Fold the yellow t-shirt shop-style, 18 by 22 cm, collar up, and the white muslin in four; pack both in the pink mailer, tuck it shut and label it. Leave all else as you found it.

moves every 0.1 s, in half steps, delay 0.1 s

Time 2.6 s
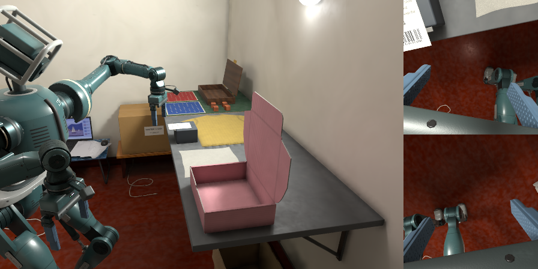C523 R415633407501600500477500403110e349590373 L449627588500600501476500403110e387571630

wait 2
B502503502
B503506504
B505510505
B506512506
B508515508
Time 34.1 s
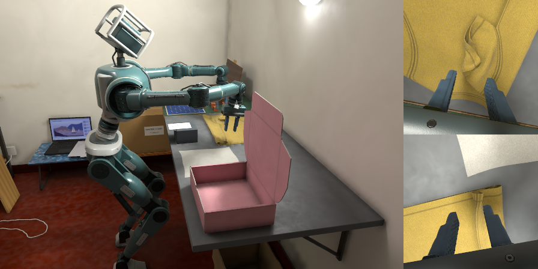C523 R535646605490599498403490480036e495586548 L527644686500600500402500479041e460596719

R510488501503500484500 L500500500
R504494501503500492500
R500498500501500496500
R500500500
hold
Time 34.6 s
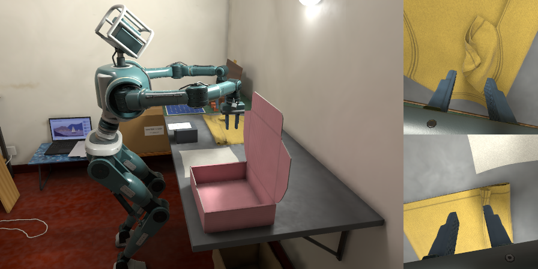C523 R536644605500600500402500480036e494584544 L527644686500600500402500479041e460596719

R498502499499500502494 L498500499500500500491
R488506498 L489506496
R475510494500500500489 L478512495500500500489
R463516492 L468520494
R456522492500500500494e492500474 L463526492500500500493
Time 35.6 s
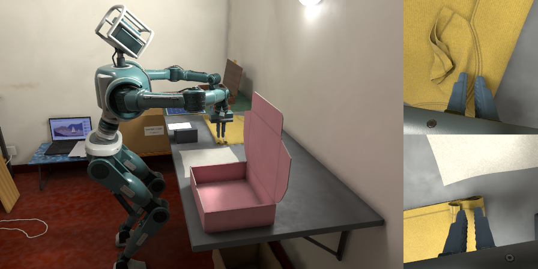C523 R522655603500600500402500480012e492586536 L515656683500600500402500480012e455602726

R500534500 L504532499
R511518504 L520516504
R520506504 L532504506
R524500504 L537500508
R524500504 L537500508
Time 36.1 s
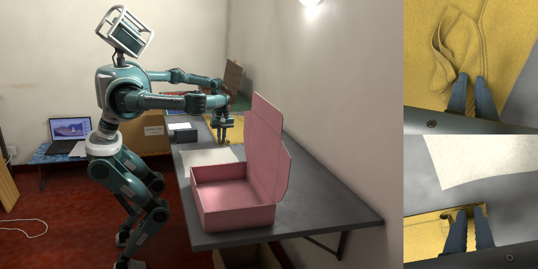C523 R524661603500600500402500480012e492590537 L520662684499600500402499480012e456606724

R523500506 L537500508e519492475
R522500505 L539500509e520490473
R522500505 L539500509
R522502503 L537500508501500498500
R523500506 L537500508
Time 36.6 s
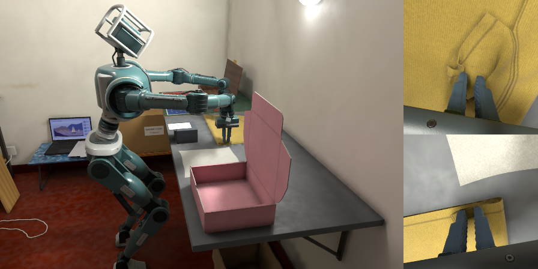C523 R531661604500600500402500480012e494591541 L531662686499600500402499480012e461604716

R523500506 L537500508
R524500504 L537500508
R522498503500500500510 L537498508501498498511
R522488505 L528486505
R522476505500500500514 L518472504500500500520
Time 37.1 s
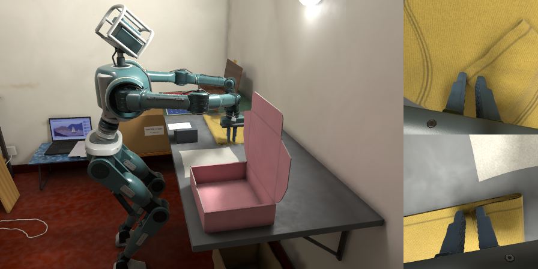C523 R537661605500600500402500480021e495591545 L541661689500600500402500479019e467603706

R523462506 L511460504
R524456504500500500504 L508454501500500500506
R520458503 L504456501
R516466503 L502464501
R509480503 L502480501
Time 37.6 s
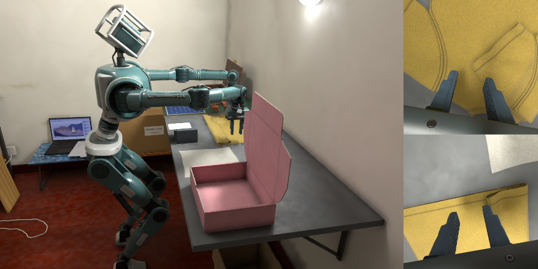C523 R543650607499600500402499480034e496588549 L543650689500600499402500479037e469598702

hold
hold
hold
L498500499
B504500496
B516502484
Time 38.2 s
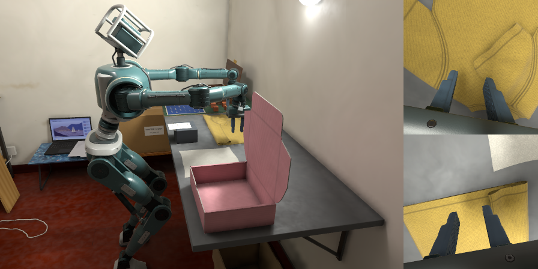C523 R543649607500600500402500480034e496587550 L543649689500600500402500479037e469597702

B532503469
R504504499500500500500 B544504458
R504504499 B549504454
B545504457
B533503468
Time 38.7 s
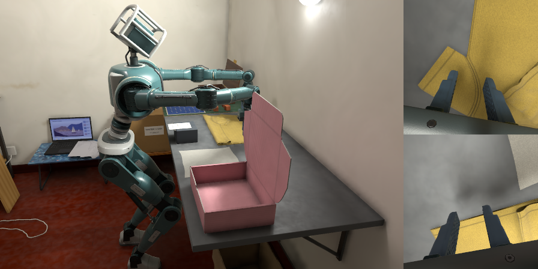C523 R559649594500600500400500492034e504587543 L568649676500600499400500491037e496597697

B516502484
hold
R500500500 L500500500 B500500500
hold
hold
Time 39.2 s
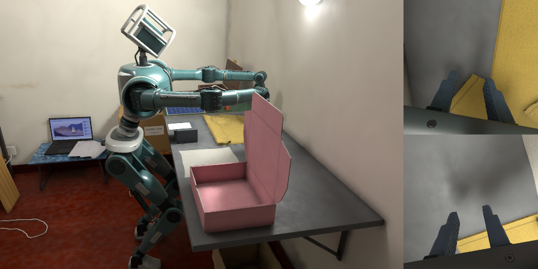C523 R565648587500600500400500498034e508587540 L579648668500600500400500497037e509597694

hold
hold
hold
hold
hold
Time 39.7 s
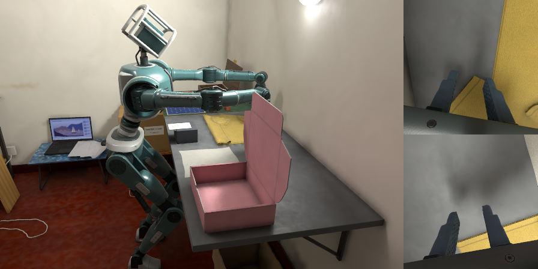C523 R566649587500600500400500498034e508587540 L580649668500600500400500497037e509597693

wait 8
B498500501
B496499504
B495499505
B496500505
B501500499
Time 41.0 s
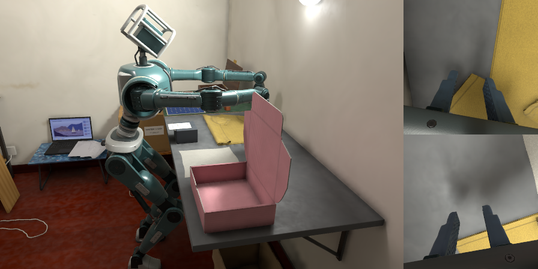C523 R565649588500600500400500497034e508587540 L578649669500600500400500496037e507597694

R505500510500498500500 L501500511500498500500
R510502520500496500500 L502502520
R510502533500496500500 L499502534500496500500
R513500538500494500497 L499502540500494500500
R516504541500492500500 L501506542500492500500
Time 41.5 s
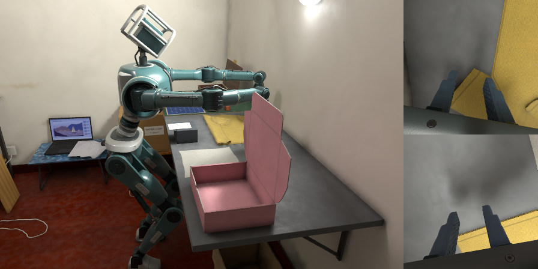C523 R566649592500600500400500495034e509588544 L578649673500600500400500495037e507597697

R518508546500492500500 L501508547500492500500
R517510550500492500500 L501510549500492500500
R517514550500492500500 L501516549500492500500
R518520546501492498500 L500522544500492500500
R518526542501492498500 L501528540500492500500
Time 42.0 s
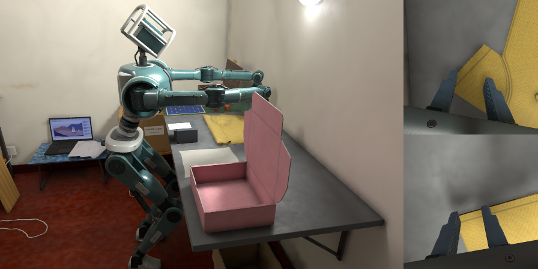C523 R571652605499600500401499487031e512590559 L578652686500600500401500487037e505599703

R513530532500494500500 L500532532502494501500
R509534522500494500500 L499534521502494501500
R506532513501494498500 L501532511500494500500
R502528507501496498500 L501528504
R501522503500498500500 L500520500
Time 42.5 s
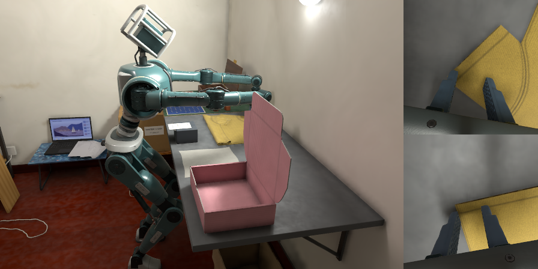C523 R574660613500600500402500481031e513596571 L578660693500600500402500481037e505603705

R500516500 L500516500
R500510500 L500512500
R500508500500500500497 L500508500
hold
hold
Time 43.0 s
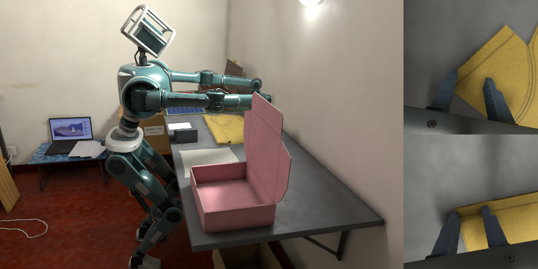C523 R574664613500600500402500480029e513598572 L578664693500600500402500480037e505605704

hold
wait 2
R498504499500500500496 L498504499500498500495
R496504499500500500490 L494504498500498500490
R496506499 L494504500
R496506499500500500497 L494504500500500500492
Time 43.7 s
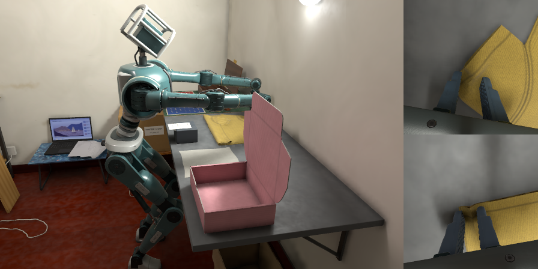C523 R574664613500600500402500480018e513598571 L578664693500600500402500480027e504605706

L494504500
R496506499500500500496 L494504500500500500495
R494506498 L494504500
R494506498500500500497 L494506500499500502495
R494506498 L492506499
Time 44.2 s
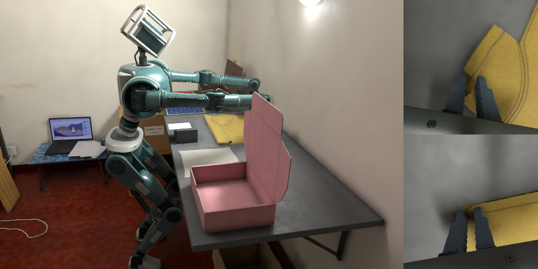C523 R573664613500600500402500480008e513598569 L576664693501600500402501480011e503605709

R494506498500500500497 L492504499502500501497e499496510
R494506498 L494504500e497494509
R494506498 L494506498
L496504499499500502500
hold
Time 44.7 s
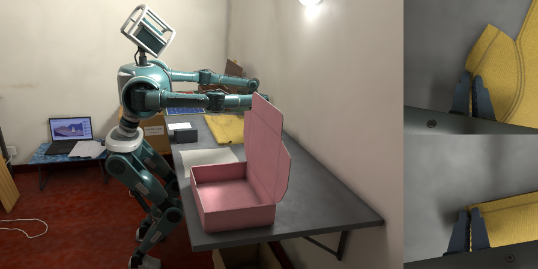C523 R571663612500600500402501480004e513597567 L575664693501600501402501480005e502605711

R501506498499500502490
L499504502500500500495
hold
L498506499
hold
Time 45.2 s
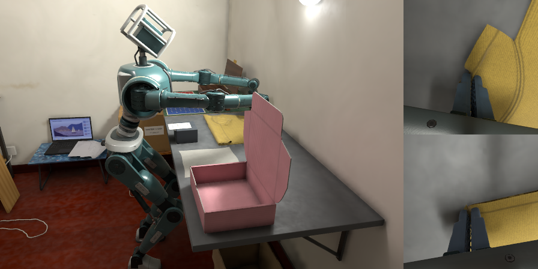C523 R571663612500600500402500480004e513597567 L574664693500600500402501480003e502605711

hold
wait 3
R499502497501500496500 L497492501501500498500
R499496497500500494500 L494480500500500494500
R496494499501500492500 L492472497501500492500
R496492499501500490500 L491468497501500490500
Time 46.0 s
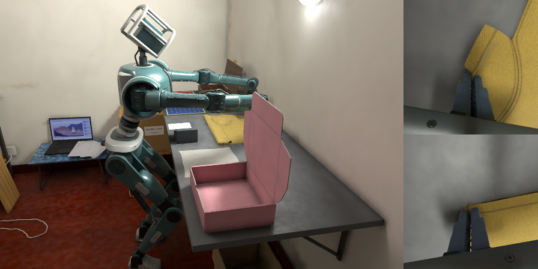C523 R571663612502600500402502480004e513597565 L574662693503600501402503480003e501604714

R496492499504500489500 L484466497501500490500
R496490499504500489500 L480466497501500490500
R494488498502500488500 L476466496502500488500
R492490497503500486500 L473464493503500486500
R490490499503500486500 L468464494503500486500
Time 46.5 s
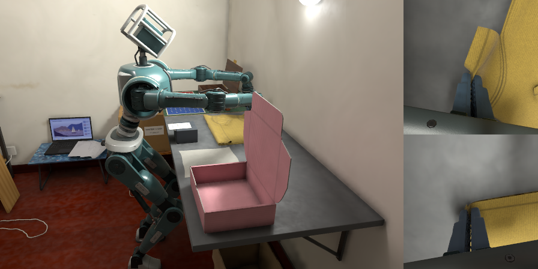C523 R570661612513599503403513480004e512594557 L569653692513599503403513480003e495601724

R491490497503500486500 L465466492503500486500
R491490497503500486500 L460472493503500486500
R488490498503500484500 L456476492503500486500e469488536
R486492497503500484500 L453482491503500486500
R486494497503500484500 L451486490503500486500
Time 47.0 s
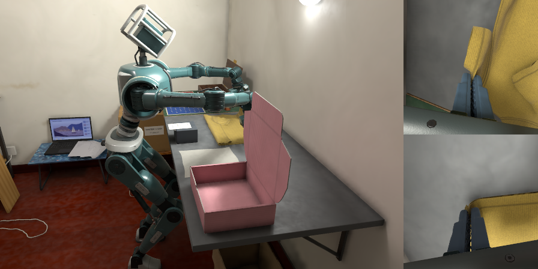C523 R567658611527596505406527481004e511590548 L559644690527596506406528481003e487599735

R486496497503500484500 L451492490503500486500
R486496497503500484500e492488479 L451498490503500484500
R489496496503500484500e492486480 L453506491503500484500
R488498498503500486500 L454514493503500486500
R489500496503500486500 L458520494503500486500
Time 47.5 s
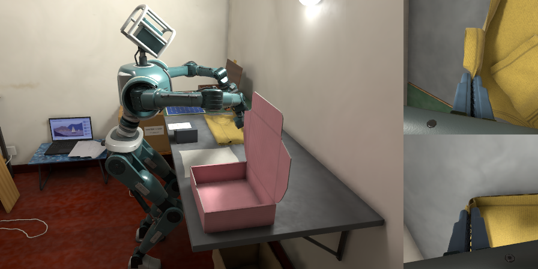C523 R563656611541591508411542482004e508587541 L545642687541591509411542482003e479599742

R490500499503500484500 L462522494503500486500
R490504499503500486500 L466526493503500486500
R492506497502500488500 L472528495503500486500e484508509
R494506498503500486500 L475530494502500488500
R494504500503500486500 L478528495502500488500
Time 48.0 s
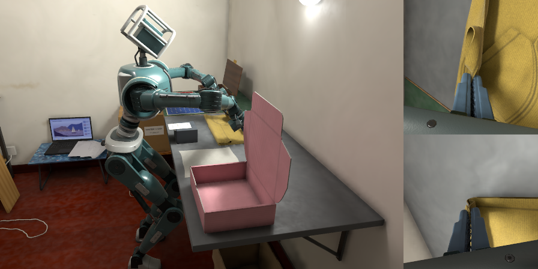C523 R560657610553584510417554483004e507588537 L535649685553584511418555483003e473602746

R496506499504500489500 L484530497501500490500
R496506499503500491500 L488528498501500490500
R496506499501498492500 L492526497503500491500
R498504499501500492500 L494522498503500492500
L496512499
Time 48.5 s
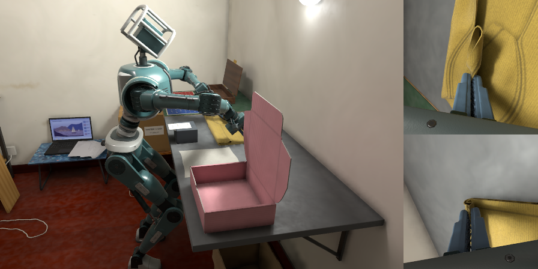C523 R559658610561578513424563484004e506590535 L531657684562578513424563484003e471607747

hold
hold
hold
R496500501 L494500500
R492500499500500500512 L488500498500500500513
R491498497 L488498498
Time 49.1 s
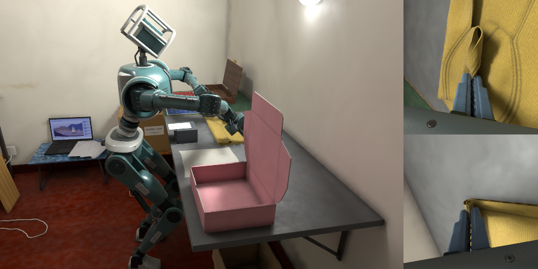C523 R559659610563577513425564485004e506591535 L530658684563577513425564484003e470608747

R492496497500500500524 L490496499500500500521
R492488497 L490488499
R490480499 L490480499
R490482499499500504500 L491480497499500504500
R492488499499500510500 L492484497499500510500
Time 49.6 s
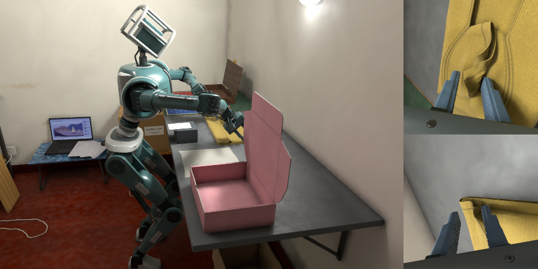C523 R556656609563577513425564485032e505589533 L527656683563577513425564484031e470607747

R494490498497500516500 L496482501497500516500
R492486497496500520490 L497480501496500518490
R494482500495500522500 L504480501497500520500
R496482499495500522492 L510480501496500524492
R503482499496500524500 L518484504496500524500
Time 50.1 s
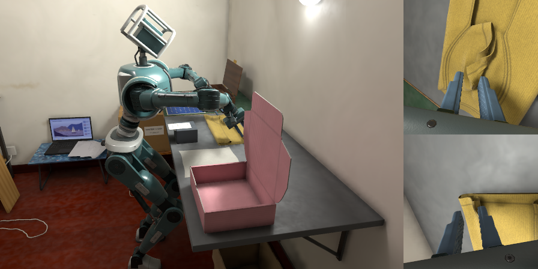C523 R554652609551586510416552483022e505585534 L526650683551585511416552483021e471603747

R506484500496500524497 L522488505494500523497
R509488503494500523500 L523494506494500523500
R513490504494500523500 L523496506497500522500
R513494504497500522500 L522498505497500522500
R512496502497500520500 L520498504496500520500e516492489
